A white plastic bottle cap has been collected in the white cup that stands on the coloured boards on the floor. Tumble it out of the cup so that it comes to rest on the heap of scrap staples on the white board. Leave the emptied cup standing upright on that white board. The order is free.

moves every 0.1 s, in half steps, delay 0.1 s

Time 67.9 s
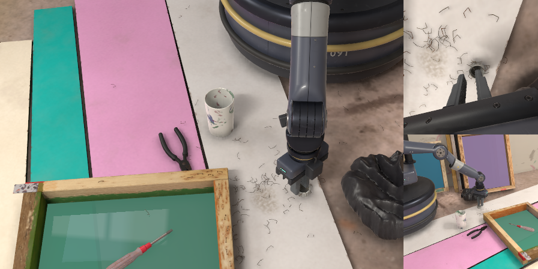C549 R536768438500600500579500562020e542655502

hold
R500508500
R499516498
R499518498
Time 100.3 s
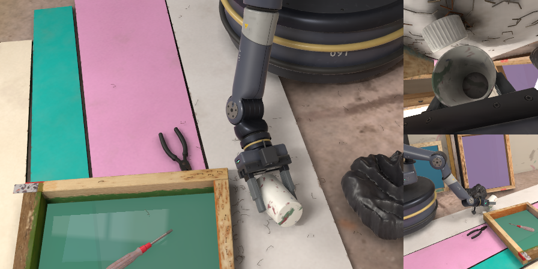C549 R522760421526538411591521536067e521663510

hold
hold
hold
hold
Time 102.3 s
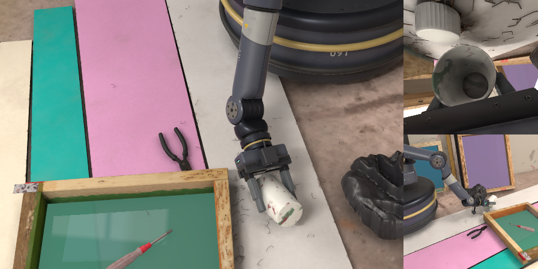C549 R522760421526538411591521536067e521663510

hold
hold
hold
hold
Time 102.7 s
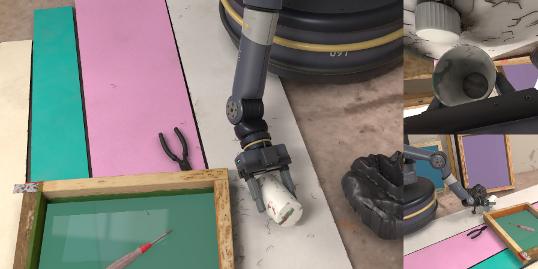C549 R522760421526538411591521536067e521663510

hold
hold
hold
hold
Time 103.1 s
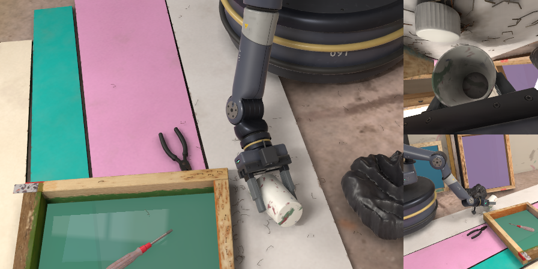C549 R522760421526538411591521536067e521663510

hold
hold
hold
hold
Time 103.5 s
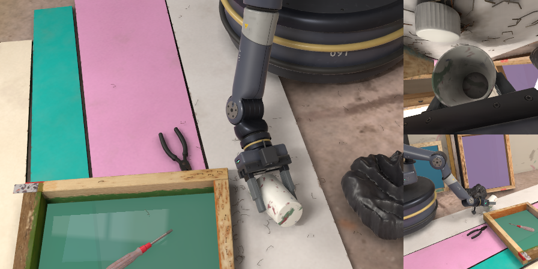C549 R522760421526538411591521536067e521663510

hold
hold
hold
hold
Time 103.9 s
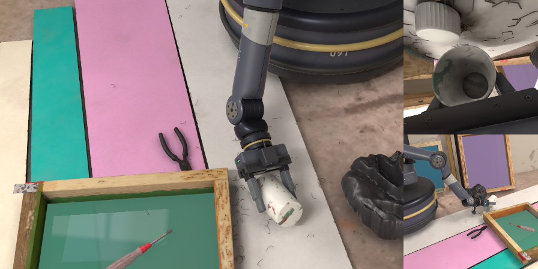C549 R522760421526538411591521536067e521663510

hold
hold
hold
hold
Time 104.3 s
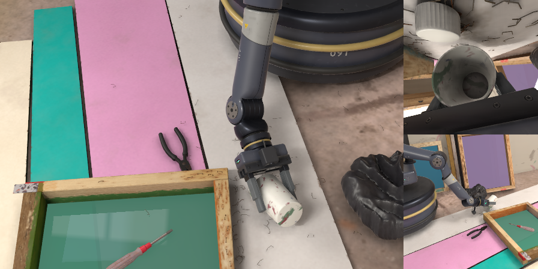C549 R522760421526538411591521536067e521663510

hold
hold
hold
hold
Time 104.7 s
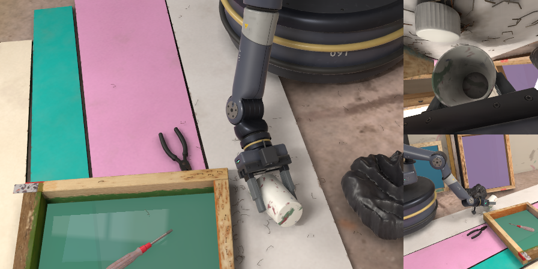C549 R522760421526538411591521536067e521663510

hold
hold
hold
hold
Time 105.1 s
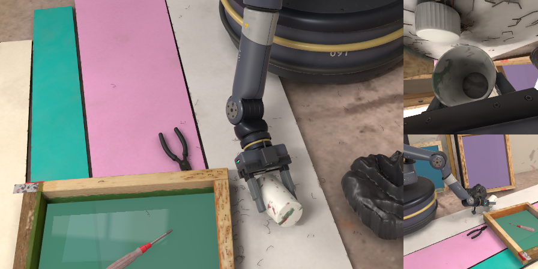C549 R522760421526538411591521536067e521663510

hold
hold
hold
hold
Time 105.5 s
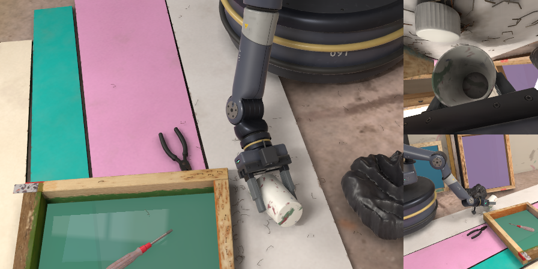C549 R522760421526538411591521536067e521663510

hold
hold
hold
hold
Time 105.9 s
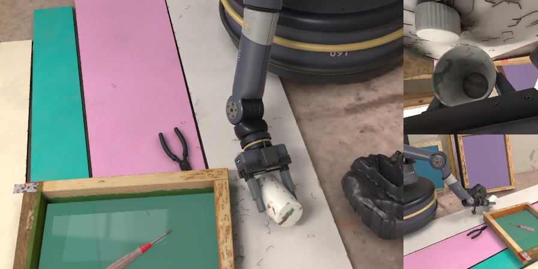C549 R522760421526538411591521536067e521663510

hold
hold
hold
hold
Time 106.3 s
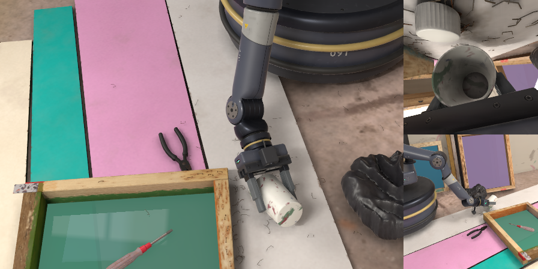C549 R522760421526538411591521536067e521663510

hold
hold
hold
hold
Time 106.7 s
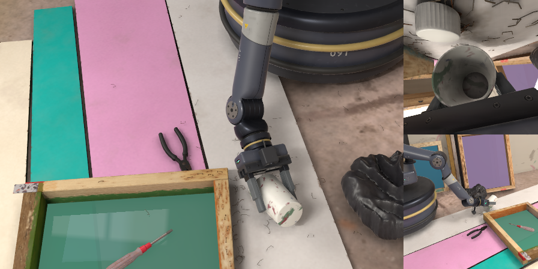C549 R522760421526538411591521536067e521663510

hold
hold
hold
hold
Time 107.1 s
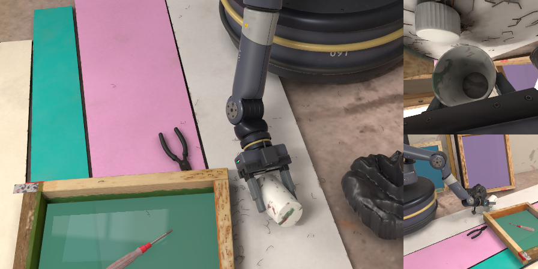C549 R522760421526538411591521536067e521663510

hold
hold
hold
hold
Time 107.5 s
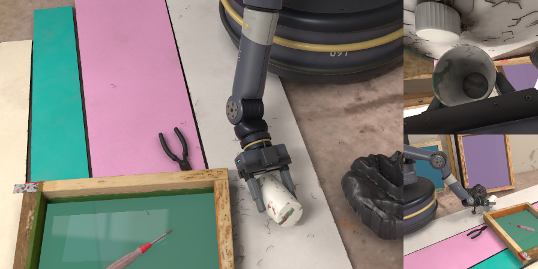C549 R522760421526538411591521536067e521663510

hold
hold
hold
hold
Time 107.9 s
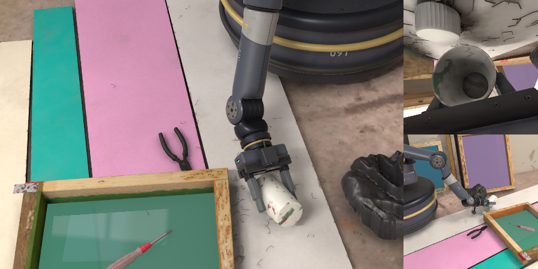C549 R522760421526538411591521536067e521663510

hold
hold
hold
hold
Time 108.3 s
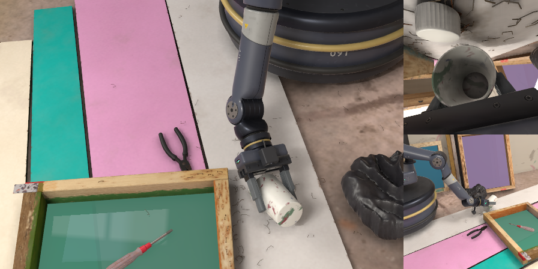C549 R522760421526538411591521536067e521663510

hold
hold
hold
hold
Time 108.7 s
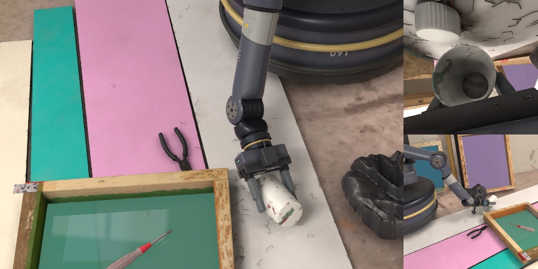C549 R522760421526538411591521536067e521663510

R499482503501494509500
R498464508503486519500
R494452516505482525500
R490454528506478527500
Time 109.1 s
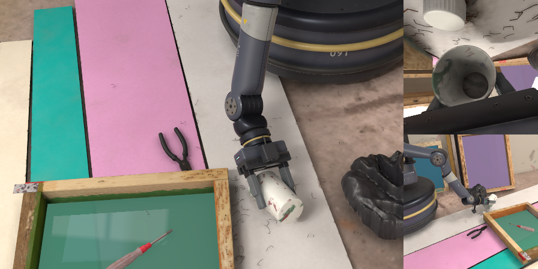C549 R522757421528541413587527540067e520657509

R487456538507478529500
R484462547506478530500
R477470556506478530500
R474478566507478529500
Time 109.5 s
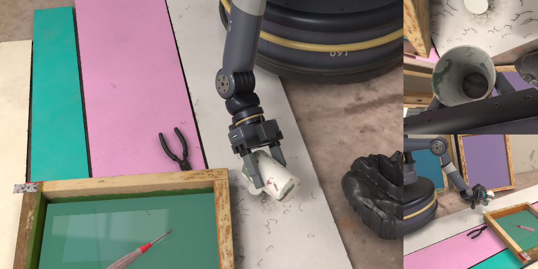C549 R520748428530550419574541553067e515640508

R471484572507478529500
R468488577506476530500
R467494583506476530500
R464500587507478529500
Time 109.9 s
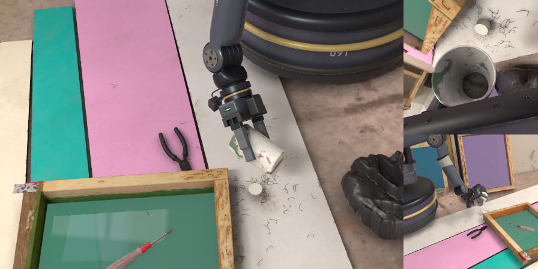C549 R513744445530562427550554567067e508627511

R460506594507478529500
R459510597506478530500
R459516597506480530500
R460518592506478530500
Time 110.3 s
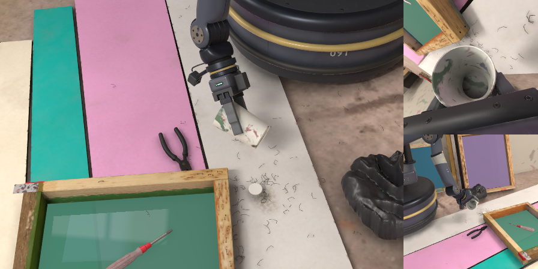C549 R504744465527571435525560576067e499620518

R474512558499466534500
R492506520489452541500
R500502500482440548500
R500500500481432554500
